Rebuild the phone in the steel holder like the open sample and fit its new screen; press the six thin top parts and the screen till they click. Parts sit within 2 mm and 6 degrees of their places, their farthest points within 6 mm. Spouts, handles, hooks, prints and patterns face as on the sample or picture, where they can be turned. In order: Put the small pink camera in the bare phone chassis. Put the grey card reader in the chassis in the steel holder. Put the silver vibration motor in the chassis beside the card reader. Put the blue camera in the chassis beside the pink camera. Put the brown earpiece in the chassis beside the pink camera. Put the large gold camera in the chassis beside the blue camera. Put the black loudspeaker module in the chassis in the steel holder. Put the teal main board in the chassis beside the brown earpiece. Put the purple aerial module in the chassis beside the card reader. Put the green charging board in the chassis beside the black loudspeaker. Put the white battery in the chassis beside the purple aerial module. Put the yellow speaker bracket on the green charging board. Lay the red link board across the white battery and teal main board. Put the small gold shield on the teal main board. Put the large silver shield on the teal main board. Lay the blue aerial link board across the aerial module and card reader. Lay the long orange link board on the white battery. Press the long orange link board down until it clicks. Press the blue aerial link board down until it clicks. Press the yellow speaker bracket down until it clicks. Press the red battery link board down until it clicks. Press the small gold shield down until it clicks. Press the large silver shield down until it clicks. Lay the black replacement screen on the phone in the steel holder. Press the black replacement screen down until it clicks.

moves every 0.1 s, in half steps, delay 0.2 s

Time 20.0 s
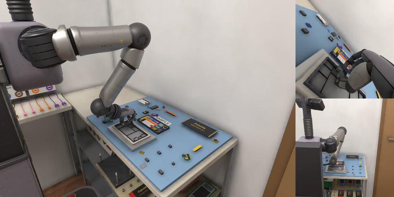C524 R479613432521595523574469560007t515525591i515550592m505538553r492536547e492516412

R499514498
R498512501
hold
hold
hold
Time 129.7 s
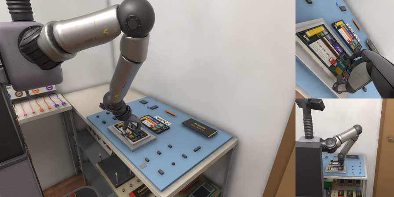C524 R482613409491599494574511567020t514517591i514562592m506537561r492533555e494502370

R497498500511386507500
R500498490511376507500
R505500475509374505500e438590346
R520502442508378501500e431600360
R530502410510384500500e446574410
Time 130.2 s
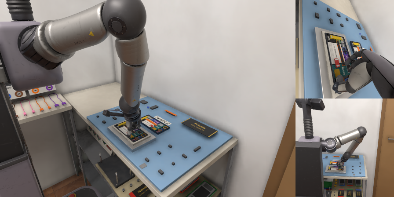C524 R482612410490599495510506599020t514517591i514562592m505536562r492533555e489501355

R537502381513406497500e470516460
R544506359515430496500e491474495
R547518362512460493500e499470506
R544530378508482491500e504484507
R531534415e505510503
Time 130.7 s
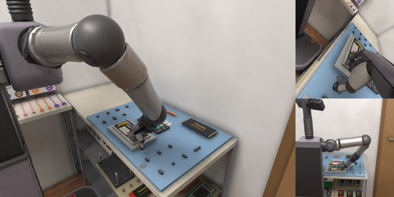C524 R490614388496600497445500583020t514517591i514562592m505536562r492533555e479512337

R518530449
R506520476
hold
hold
hold
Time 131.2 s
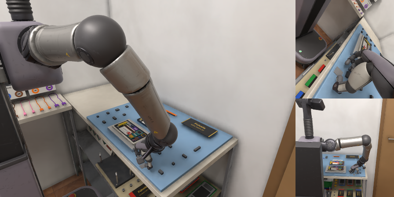C524 R495619374499600500441499581020t514517591i514562592m505536562r492533555e480512337

hold
R501508502t501505500i501495500
R500516500
R500518500i500495500
Ri500495500
Rt500501500i500495500
